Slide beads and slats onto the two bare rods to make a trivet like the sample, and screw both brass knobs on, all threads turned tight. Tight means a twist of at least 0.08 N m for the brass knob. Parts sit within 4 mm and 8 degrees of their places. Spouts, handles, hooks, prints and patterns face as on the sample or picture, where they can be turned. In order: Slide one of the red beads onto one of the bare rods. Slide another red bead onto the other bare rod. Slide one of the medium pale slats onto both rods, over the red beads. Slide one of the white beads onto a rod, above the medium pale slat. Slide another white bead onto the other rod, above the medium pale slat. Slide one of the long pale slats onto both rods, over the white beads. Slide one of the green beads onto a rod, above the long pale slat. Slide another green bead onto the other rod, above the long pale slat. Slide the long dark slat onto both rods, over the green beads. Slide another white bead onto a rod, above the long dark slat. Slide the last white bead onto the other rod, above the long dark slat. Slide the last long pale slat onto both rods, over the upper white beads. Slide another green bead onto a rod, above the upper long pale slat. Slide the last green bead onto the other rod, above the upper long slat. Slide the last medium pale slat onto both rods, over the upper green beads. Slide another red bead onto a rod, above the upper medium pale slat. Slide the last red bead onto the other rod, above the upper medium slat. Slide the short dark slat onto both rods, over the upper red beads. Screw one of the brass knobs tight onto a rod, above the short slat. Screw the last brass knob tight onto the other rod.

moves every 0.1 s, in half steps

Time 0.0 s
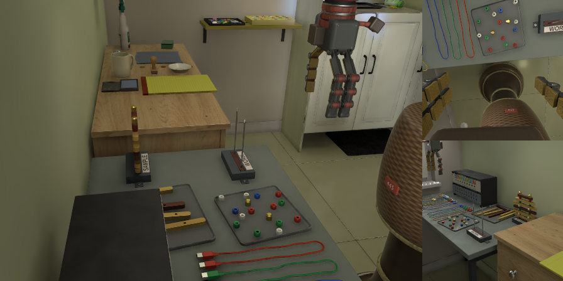C528 R564572436499600500485500599132e649447465

R503496503
B503500500
B510500500
B519500500
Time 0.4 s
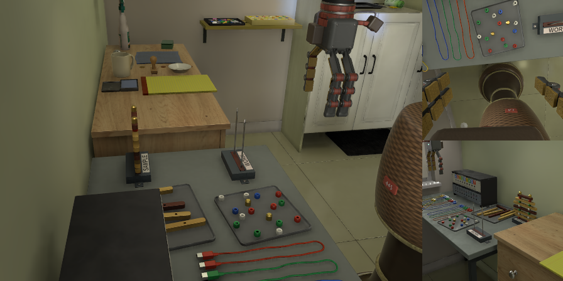C528 R564571436499600500485500599132e647447465

R496500501 B527500500
B533500500
B536500499
B535500499
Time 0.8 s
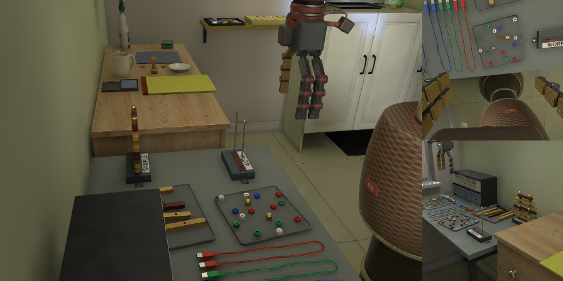C528 R547572433500600500485500599132e633447463

B531500500
B524500500
B516500500
hold
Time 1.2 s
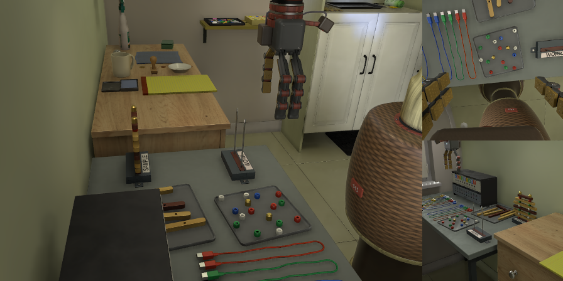C528 R539572432500600500485500599132e624447461

hold
hold
hold
hold
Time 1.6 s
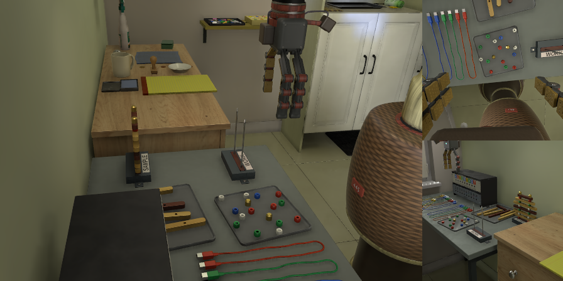C528 R540572432500600500485500599132e624447461

hold
hold
hold
R504498505500500500460
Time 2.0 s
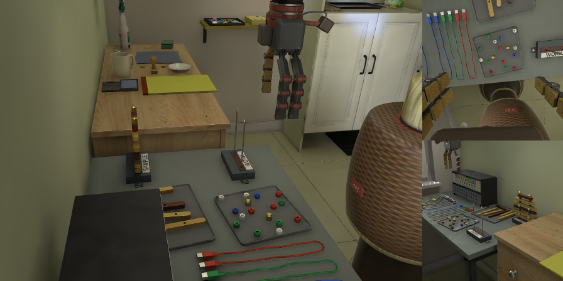C528 R539572432500600500485500599132e623447461

R505508509500500500460
R509520514500500500460
R516542526
R520560538500498500460
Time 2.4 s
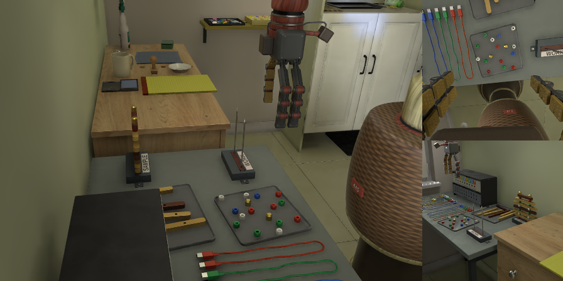C528 R541579436500600500485500599118e622448461

R525576547500496500460
R529586548500496500460
R529590548500496500460
R528590547500496503460
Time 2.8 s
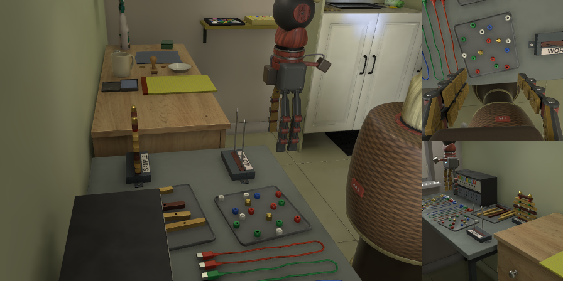C528 R546598446501600500482500598081e616452462

R528592547500498503460
R527594545501498502460
R524594542500496500460
R522594539500496500468
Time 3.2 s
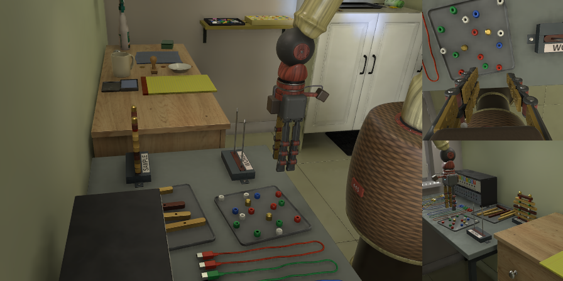C528 R551619455501600499480501598045e606459463

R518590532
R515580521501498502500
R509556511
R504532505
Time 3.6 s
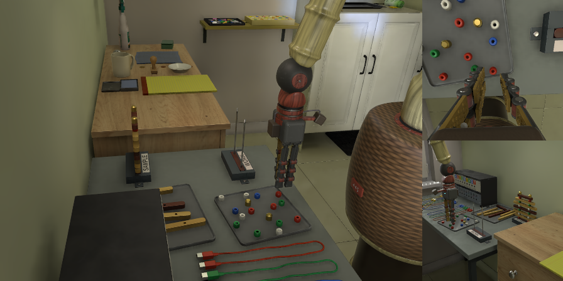C528 R553633458500600500479500598026e594468464

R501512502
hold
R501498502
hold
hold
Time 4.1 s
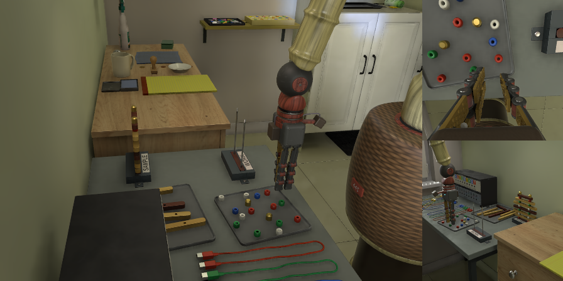C528 R553635458500600500479500598026e593470463

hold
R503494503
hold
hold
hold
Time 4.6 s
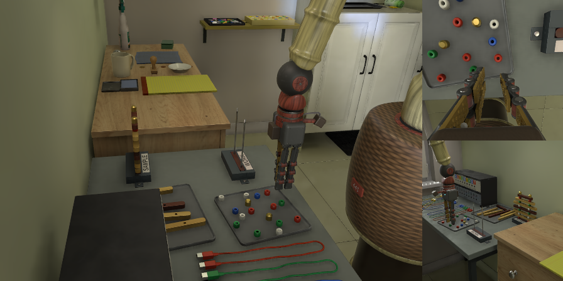C528 R553635459500600500479500598026e593469464

hold
R494496502500494500500
R487496506500488500500
R476498509500480500500
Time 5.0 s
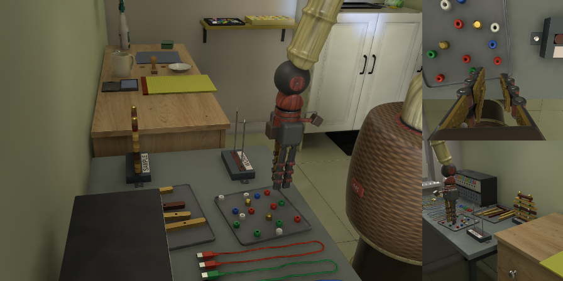C528 R552635459500600500475500597026e593470464

R471498508498476501500
R474496509498478501500
R484496508500486500500
R491496505500492500500
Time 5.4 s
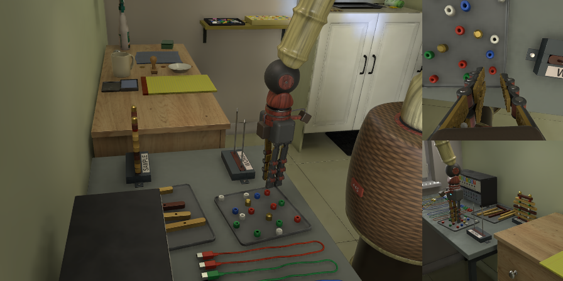C528 R546635460500600500461500592026e590471465

hold
hold
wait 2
R501504502
R500514500
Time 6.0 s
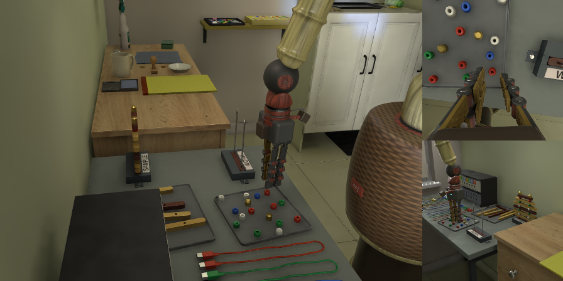C528 R546635460500600500459500591026e590471465

R500526500
R500532500
R500526500
R501516502
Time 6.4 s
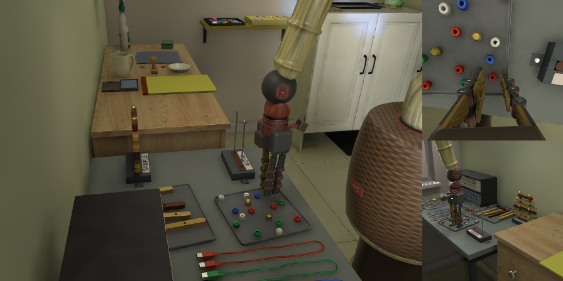C528 R545642460500600500459500591026e585476464

R503506503
hold
hold
R501496502500500500474
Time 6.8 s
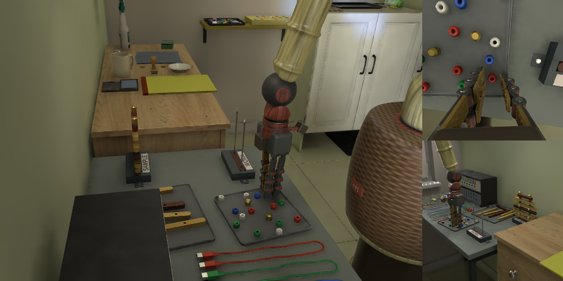C528 R546643460500600500460500591026e584477464

hold
hold
hold
hold
hold
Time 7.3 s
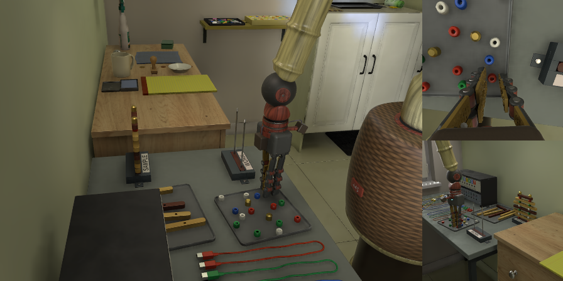C528 R545643460500600500460500591021e584477464

hold
hold
hold
hold
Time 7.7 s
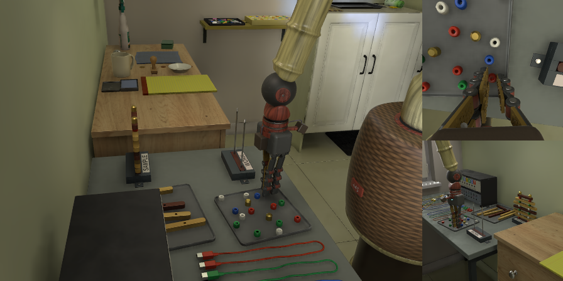C528 R546643460500600500460500591013e584477464

hold
hold
R501484502
R501468502
